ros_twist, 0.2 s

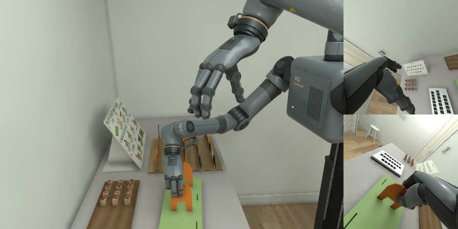R 599 30 103, -1 7 -100, 17 98 7, 0, tips 17 41 123, 24 55 125, 6 54 124, -13 37 60. L 539 333 533, 0 0 -100, -91 -42 0, 96, tips 17 13 122, 29 -106 123, 6 -107 125, -18 -107 121. Base. Camera 686 844 701, -9 -94 -34, -99 11 -4

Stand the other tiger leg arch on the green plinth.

right_twist: {linear: {x: 0.001, y: 0.000, z: -0.014}, angular: {x: 0.00, y: 0.00, z: 0.00}}
right_gripper: {position: 0.000}
right_thumb: {thumb_x: 0.000, thumb_y: 0.000, thumb_z: 0.000}
right_index: {index_x: 0.000, index_y: 0.000, index_z: 0.000}
right_middle: {middle_x: 0.000, middle_y: 0.000, middle_z: 0.000}
right_ring: {ring_x: 0.000, ring_y: 0.000, ring_z: 0.000}
left_twist: {linear: {x: 0.000, y: 0.000, z: 0.000}, angular: {x: 0.00, y: 0.00, z: 0.00}}
left_gripper: {position: 0.096}
left_thumb: {thumb_x: 0.000, thumb_y: 0.000, thumb_z: 0.000}
left_index: {index_x: 0.000, index_y: 0.000, index_z: 0.000}
left_middle: {middle_x: 0.000, middle_y: 0.000, middle_z: 0.000}
left_ring: {ring_x: 0.000, ring_y: 0.000, ring_z: 0.000}
cmd_vel: {linear: {x: 0.000, y: 0.000}, angular: {z: 0.00}}
